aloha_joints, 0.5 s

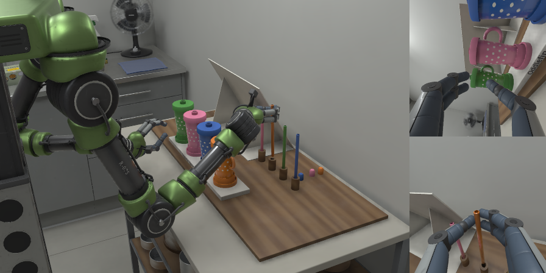R joints -12 14 108 59 -61 49, 689 17 1131, 92 35 -17, 36 -93 0, 4, tips 0 -12 145, 12 9 147, -12 11 146. L joints -36 -44 140 -51 -66 65, 386 235 1041, 93 34 13, 13 4 -99, 29, tips 0 24 146, 12 -23 147, -12 -23 147. Torso joints 635. Base. Camera -38 -1155 1698, 35 83 -43, 91 -40 -4
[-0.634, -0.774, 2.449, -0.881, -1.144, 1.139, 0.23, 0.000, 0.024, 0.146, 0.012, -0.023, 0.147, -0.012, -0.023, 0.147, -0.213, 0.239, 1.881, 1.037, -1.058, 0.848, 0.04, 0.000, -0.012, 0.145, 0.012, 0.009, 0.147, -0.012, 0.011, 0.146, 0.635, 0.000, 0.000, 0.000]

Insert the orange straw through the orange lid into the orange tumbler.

[-0.632, -0.774, 2.448, -0.880, -1.142, 1.138, 0.23, 0.000, 0.024, 0.146, 0.012, -0.023, 0.147, -0.012, -0.023, 0.147, -0.091, 0.264, 2.096, 1.419, -1.478, 0.755, 0.00, 0.000, -0.002, 0.141, 0.012, 0.001, 0.143, -0.012, 0.003, 0.143, 0.636, 0.000, 0.000, 0.000]
